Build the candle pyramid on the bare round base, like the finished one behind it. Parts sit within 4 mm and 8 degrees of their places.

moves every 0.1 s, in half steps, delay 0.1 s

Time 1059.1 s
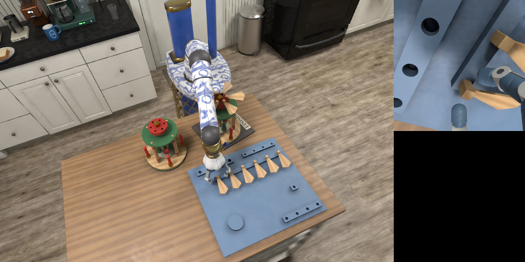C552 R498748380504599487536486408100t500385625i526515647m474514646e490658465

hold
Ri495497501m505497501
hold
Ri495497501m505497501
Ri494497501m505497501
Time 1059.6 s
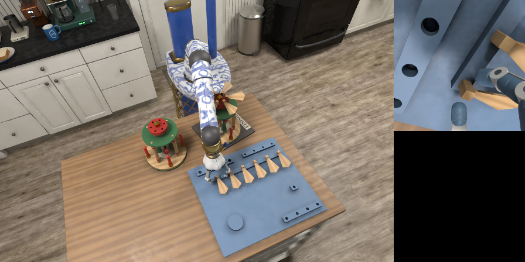C552 R498748380504599487536486408096t500385625i523513648m477513647e490658465

Ri494497500m505497501
Ri493496499m506497500
Ri492495498m508496499
Ri492495498m508496498
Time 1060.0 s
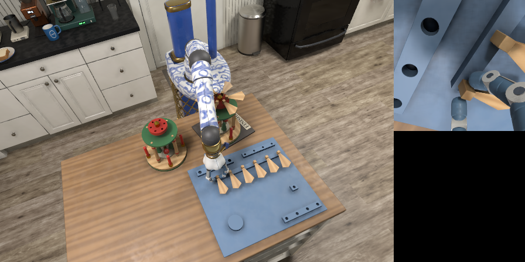C552 R498748380504599487536486408087t500385625i517510648m483510648e490658465

Ri492496498m508495498
Ri491496497m508495497
Ri491496497m509496496
Ri491497497
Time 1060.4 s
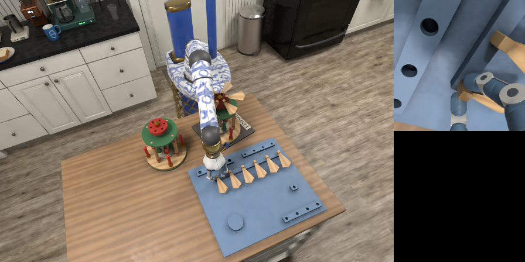C552 R499748380504599487536486408079t500385625i513506648m489505647e490658465

Rm508498497
R498494501
R498486501
R498476501i491498496
